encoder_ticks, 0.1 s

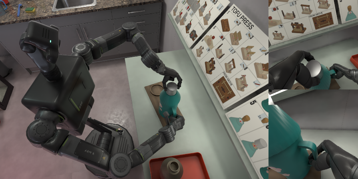R joints 64 11 -91 57 -72 20 -164, 554 112 893, -24 67 -71, 94 34 0, 0, tips 14 38 123, 23 46 124, 7 49 125, -10 41 61, -21 40 55. L joints 85 52 -80 116 52 -77 97, 514 179 1107, 15 -34 -93, -91 -42 0, 55, tips 13 -11 124, 24 -80 125, 6 -82 125, -10 -43 56, -22 -42 51. Torso joints 384. Base. Camera 445 -368 1849, -15 56 -82, 98 17 -7
2780,2176,1009,2697,1228,2275,184,0,14,38,123,23,46,124,7,49,125,-10,41,61,-21,40,55,3010,2644,1142,3364,2643,1177,3156,55,13,-11,124,24,-80,125,6,-82,125,-10,-43,56,-22,-42,51,384,0,0,2048

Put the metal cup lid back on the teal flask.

2780,2176,1010,2697,1228,2275,184,43,14,14,124,26,76,126,8,76,126,-10,41,63,-21,40,58,3012,2645,1144,3364,2647,1176,3154,57,14,-9,124,23,-81,125,6,-83,125,-11,-42,56,-22,-42,50,384,0,0,2048
